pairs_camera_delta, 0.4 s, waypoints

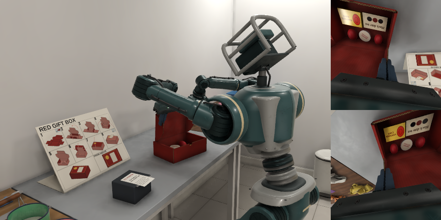R 153 29 1656, -21 85 49, -77 17 -62, 2. L -20 67 1517, -20 85 49, -79 15 -59, 2. Base. Camera 1390, -2 -97 -23

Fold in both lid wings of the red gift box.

R: position x=+15 y=+26 z=-18 rotation rx=+11.3 ry=+0.3 rz=+10.0 grip=-2 | L: position x=+21 y=+26 z=-14 rotation rx=+11.5 ry=-4.7 rz=+7.8 grip=-2 | base forward=+0 left=+0 turn_left=+0.0
